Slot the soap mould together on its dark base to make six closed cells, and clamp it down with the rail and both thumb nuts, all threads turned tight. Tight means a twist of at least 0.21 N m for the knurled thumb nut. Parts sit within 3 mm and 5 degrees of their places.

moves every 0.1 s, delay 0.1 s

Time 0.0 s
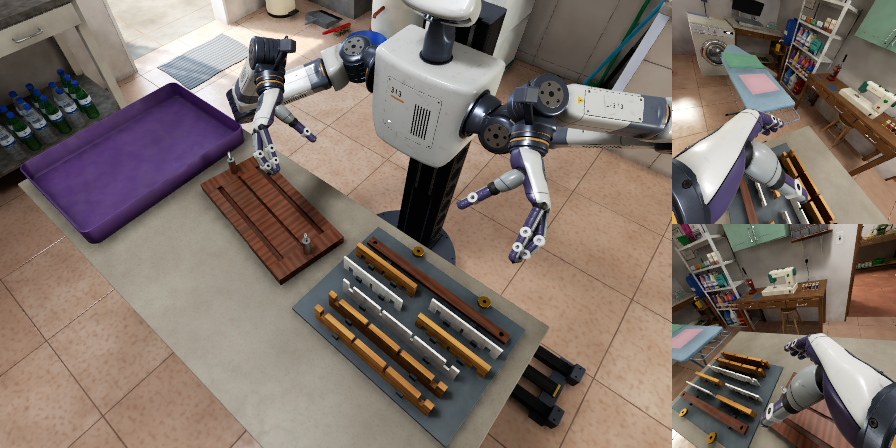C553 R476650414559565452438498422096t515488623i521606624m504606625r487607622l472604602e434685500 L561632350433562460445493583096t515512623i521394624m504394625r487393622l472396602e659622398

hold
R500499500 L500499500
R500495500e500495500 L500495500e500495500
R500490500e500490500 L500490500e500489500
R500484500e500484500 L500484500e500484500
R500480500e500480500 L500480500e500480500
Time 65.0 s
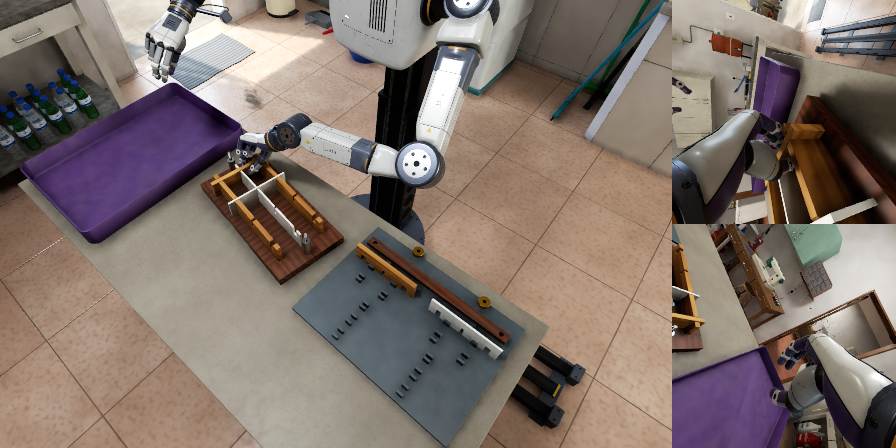C553 R390651488459588476488469406037t515521624i524572625m506573625r490540566l479539560e423595602 L437706457450581471558506419011t515468624i524442625m507443626r490457556l478459551e545659411

L500485500t500507500i500491500r500502506l500501504
L502477499500496500500t500503500i500494500r500501504l500501503
L505475496501492499500l501501505
L513478490501487499500r500501505
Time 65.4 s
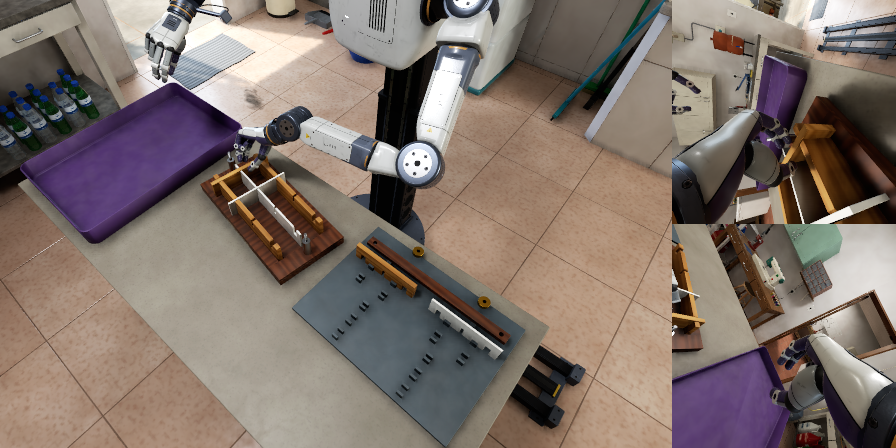C553 R390651488459588476488469406037t515521624i524572625m506573625r490540566l479539560e423595602 L437699457451581469560506421027t515474624i524433625m507432625r490459560l478460555e545658410

L521484482501483499500r500501505l501501504
L528491476502480499500r500501505l500500502
L532497472502479500500r500500502
L535500470501479499500l500500501
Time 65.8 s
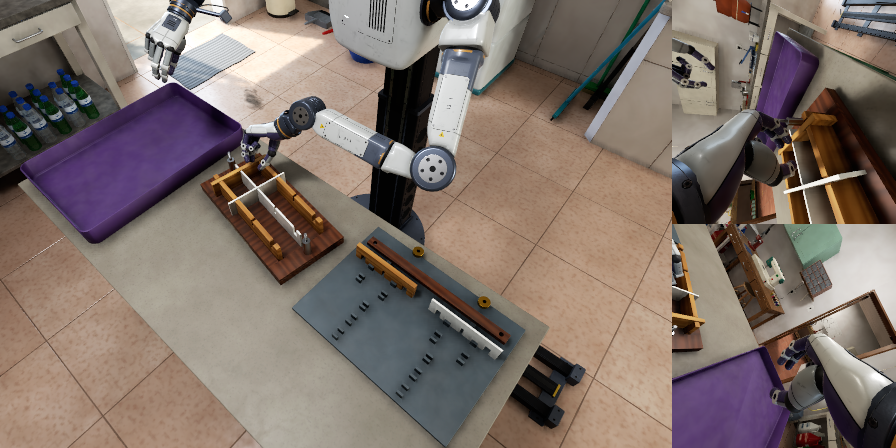C553 R390651488459588476488469406037t515521624i524572625m506573625r490540566l479539560e423595602 L446694449460583461577507437026t515474624i524433625m507432625r490460566l478461559e552662411

L537500469501479499500
L537500468501479499500
L539501467501479499500
L539501466501479499500
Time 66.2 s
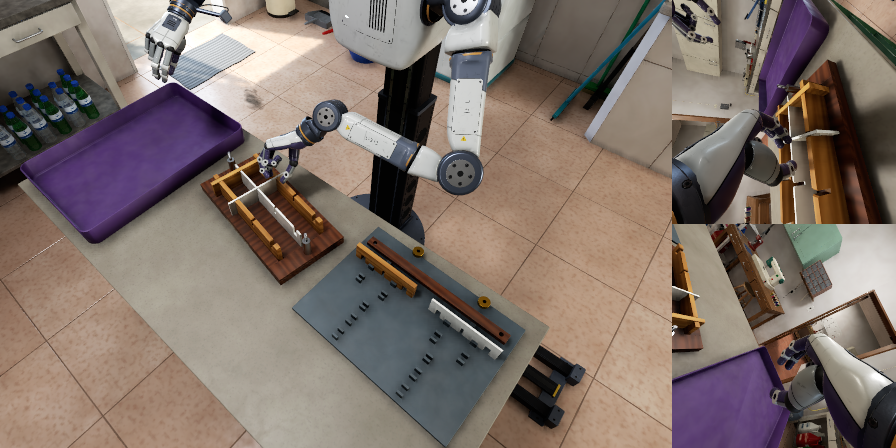C553 R390651488459588476488469406037t515521624i524572625m506573625r490540566l479539560e423595602 L460694438472584454591508459026t515474624i524433625m507432625r490460566l478461560e567666413

L540500466501479499500e534496500
L540500465502479499500
L540500465502479498500
L540501465501479498500
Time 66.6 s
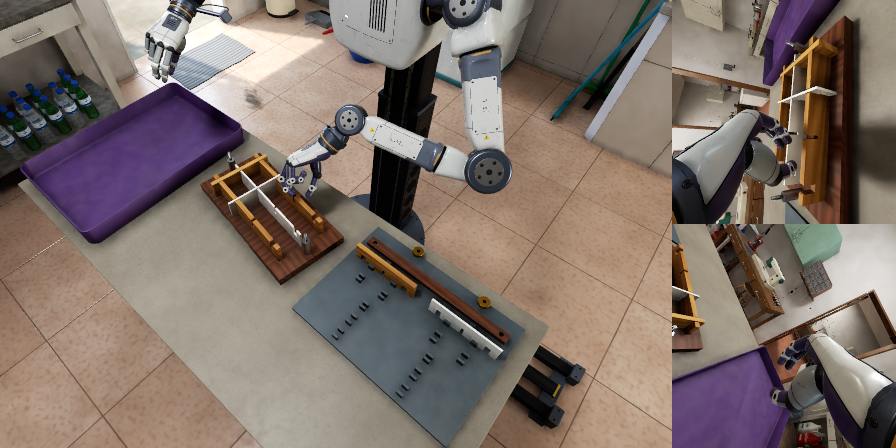C553 R390651488459588476488469406037t515521624i524572625m506573625r490540566l479539560e423595602 L476694424487586450599507486026t515474624i524433625m507432625r490460566l478461560e582664413

L540501465501479498500
L540502464501479499500
L539502465501479499500
L538503466501479499500e524488499
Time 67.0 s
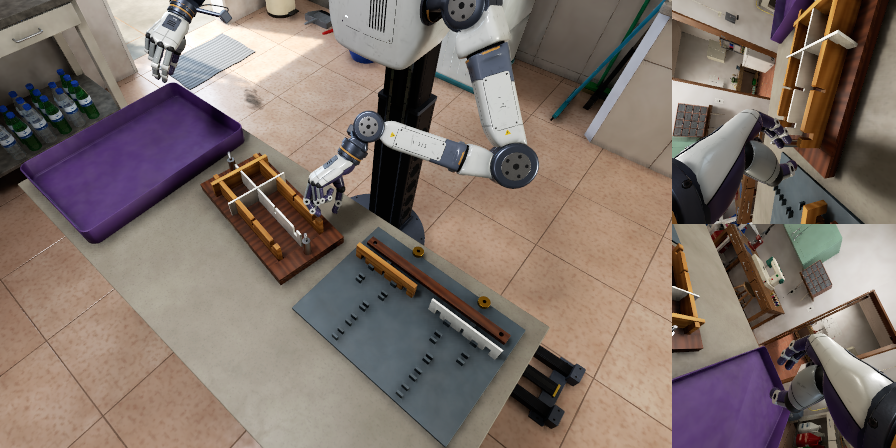C553 R390651488459588476488469406037t515521624i524572625m506573625r490540566l479539560e423595602 L493694410503587450599506515026t515474624i524433625m507432625r490460566l478461560e594661414

L538504466502478499500e522487498
L537505466502478499500
L536506467502479498500
L534507469501479498500
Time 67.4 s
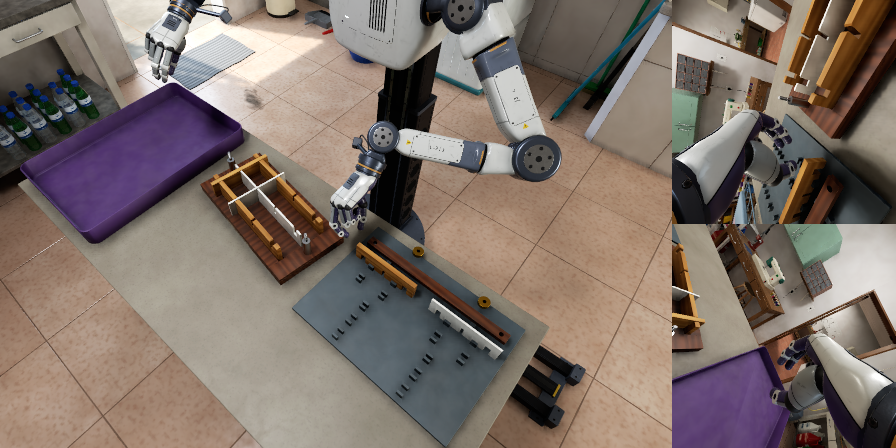C553 R390651488459588476488469406037t515521624i524572625m506573625r490540566l479539560e423595602 L510696395519588457588504547026t515474624i524433625m507432625r490460566l478461560e604656413

L530508473501480499500
L524509478501482499500
L516509484501485499500
L508509491501490499500
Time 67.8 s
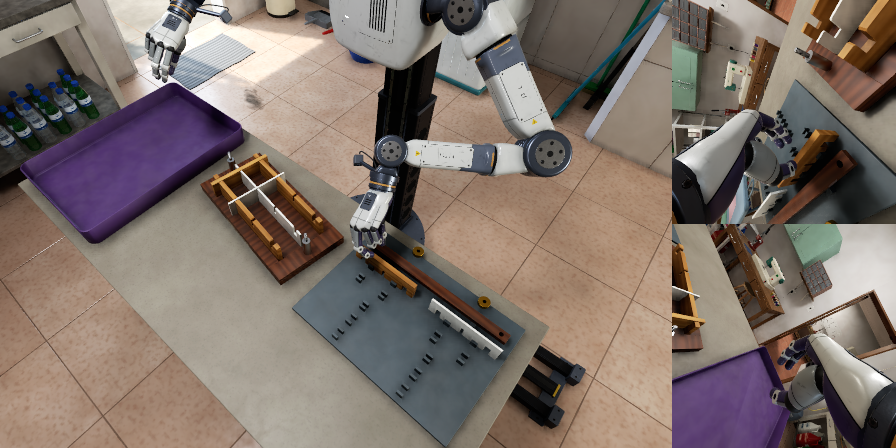C553 R390651488459588476488469406037t515521624i524572625m506573625r490540566l479539560e423595602 L522700385531589465573501568026t515474624i524433625m507432625r490460566l478461560e608654414

L503508496500494499500
hold
hold
L500500501500500500500
